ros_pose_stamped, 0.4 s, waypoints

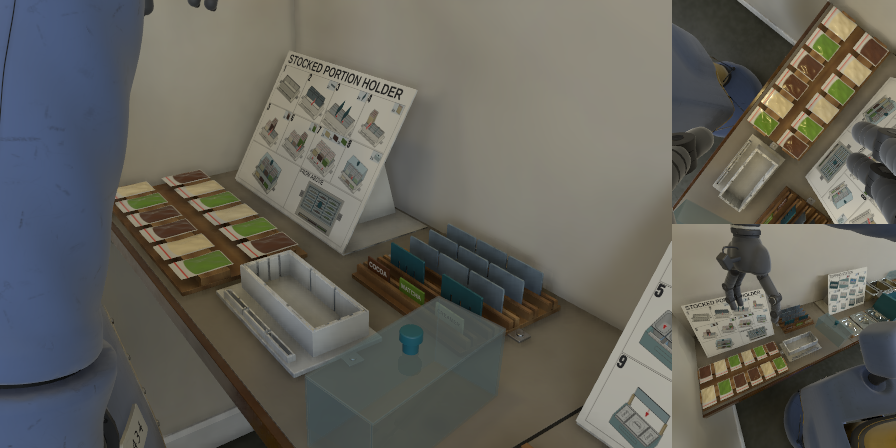R 259 410 411, -15 3 -99, 60 80 -6, 120, tips 0 -74 177, 15 69 178, -15 69 178. Base. Camera 234 -607 518, 23 87 -44, 97 -25 -1
pose: {position: {x: 0.2591, y: 0.4102, z: 0.4112}, orientation: {x: -0.317, y: -0.946, z: 0.007, w: 0.075}}
gripper: {position: 0.1201}
thumb: {thumb_x: 0.0000, thumb_y: -0.0738, thumb_z: 0.1770}
index: {index_x: 0.0152, index_y: 0.0688, index_z: 0.1784}
middle: {middle_x: -0.0152, middle_y: 0.0688, middle_z: 0.1784}
base: {forward: 0.0000, left: 0.0000, turn_left: 0.000}

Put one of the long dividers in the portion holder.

pose: {position: {x: 0.2810, y: 0.4077, z: 0.3982}, orientation: {x: -0.552, y: -0.825, z: 0.021, w: 0.117}}
gripper: {position: 0.0935}
thumb: {thumb_x: 0.0000, thumb_y: -0.0618, thumb_z: 0.1770}
index: {index_x: 0.0152, index_y: 0.0513, index_z: 0.1783}
middle: {middle_x: -0.0152, middle_y: 0.0513, middle_z: 0.1783}
